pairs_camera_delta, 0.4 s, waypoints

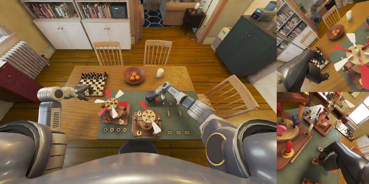R 109 86 879, -2 55 83, -100 -2 -1, 1, tips 15 38 124, 24 53 126, 7 55 125, -10 42 56, -22 42 51. L -341 28 634, 0 53 85, -18 83 -52, 36, tips 15 -21 125, 24 -72 126, 6 -72 125, -10 -40 66, -21 -39 60. Base. Head 0 58. Camera 872, 0 -53 -85

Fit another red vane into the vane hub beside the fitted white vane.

R: position x=+1 y=-19 z=-31 grip=-1 thumb thumb_x=+2 thumb_y=+17 thumb_z=-6 index index_x=-2 index_y=-9 index_z=-3 middle middle_x=-1 middle_y=-7 middle_z=-4 ring ring_x=+0 ring_y=+0 ring_z=+0 little little_x=+1 little_y=-1 little_z=+0 | L: position x=+0 y=+0 z=+0 grip=+1 thumb thumb_x=+0 thumb_y=+0 thumb_z=+0 index index_x=+0 index_y=+0 index_z=+0 middle middle_x=+0 middle_y=+0 middle_z=+0 little little_x=-1 little_y=+0 little_z=+0 | base forward=+0 left=+0 turn_left=+0.0
